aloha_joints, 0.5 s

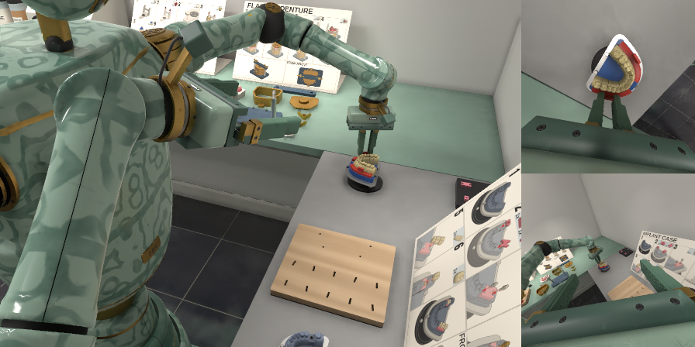R joints 83 38 -44 141 -133 74 24, 370 -1 1287, 43 85 -29, 88 -47 -7, 110. L joints 106 69 -121 77 123 -82 -42, 473 524 932, 1 -2 -100, -94 -34 -1, 15. Torso joints 347. Base. Camera 548 -469 1533, -29 76 -58, 94 35 0
[1.856, 1.202, -2.109, 1.338, 2.151, -1.428, -0.728, 0.13, 1.456, 0.664, -0.774, 2.454, -2.313, 1.291, 0.411, 1.00, 0.347, 0.000, 0.000, 0.000]

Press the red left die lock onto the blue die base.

[1.835, 1.194, -2.107, 1.323, 2.149, -1.409, -0.741, 0.00, 1.457, 0.663, -0.776, 2.452, -2.314, 1.291, 0.410, 1.00, 0.347, 0.000, 0.000, 0.000]
